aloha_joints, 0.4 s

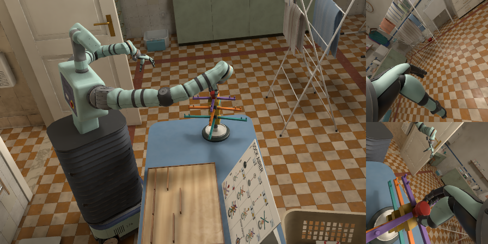R joints 82 67 -43 39 158 -129 -34, 569 -436 266, 0 0 -100, 22 98 0, 28, tips 11 18 104, 21 59 105, 5 58 104. L joints 49 65 -32 122 80 -102 88, 506 240 150, 0 0 -100, -100 0 0, 81, tips 13 10 103, 18 -89 104, 3 -90 105. Torso joints 223. Base. Camera -259 -1679 1256, 36 71 -61, 85 -52 -10
[0.854, 1.134, -0.563, 2.129, 1.402, -1.773, 1.536, 1.00, 0.013, 0.010, 0.103, 0.018, -0.089, 0.104, 0.003, -0.090, 0.105, 1.426, 1.175, -0.753, 0.683, 2.755, -2.250, -0.587, 0.34, 0.011, 0.018, 0.104, 0.021, 0.059, 0.105, 0.005, 0.058, 0.104, 0.223, 0.000, 0.000, 0.000]

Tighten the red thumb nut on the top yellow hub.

[0.854, 1.135, -0.562, 2.127, 1.403, -1.772, 1.534, 1.00, 0.013, 0.010, 0.103, 0.018, -0.089, 0.104, 0.003, -0.090, 0.105, 1.127, 1.458, -0.635, 1.316, 2.251, -1.496, 0.000, 0.16, 0.015, 0.033, 0.101, 0.019, 0.051, 0.103, 0.006, 0.054, 0.103, 0.223, 0.000, 0.000, 0.000]
